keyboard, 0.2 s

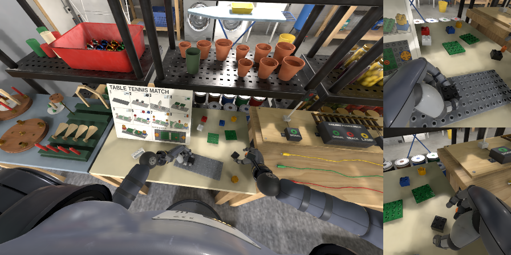R 240 629 268, -42 80 43, 72 0 70, 40, tips 15 9 125, 15 85 126, 6 43 74, -10 40 66, -21 39 59. L -4 671 261, 66 72 -22, -31 0 -95, 15, tips 16 -25 124, 15 -64 125, 6 -45 63, -10 -42 56, -22 -42 51. Camera 1456, 0 83 56, 100 0 0

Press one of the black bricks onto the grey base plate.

L> f3 i2 l1 x15
